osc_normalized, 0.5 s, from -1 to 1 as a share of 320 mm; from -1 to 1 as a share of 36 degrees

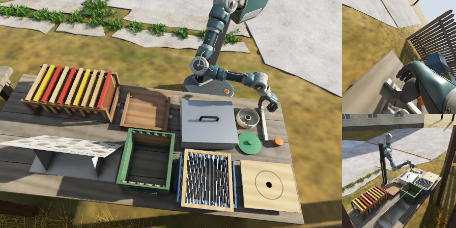R 543 -114 43, 21 -12 -97, 49 87 0, 34, tips 15 23 124, 21 71 125, 4 72 125, -12 72 122, -27 74 109. Base. Camera 790 -955 1052, -40 29 -87, 50 86 5

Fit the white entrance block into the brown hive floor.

[0.002, -0.002, -0.060, 0.000, 0.000, 0.000, 0.29, 0.000, 0.000, 0.000, 0.000, 0.000, 0.000, 0.000, 0.000, 0.000, 0.000, 0.000, 0.000, 0.000, 0.000, 0.000, 0.000, 0.000, 0.000]
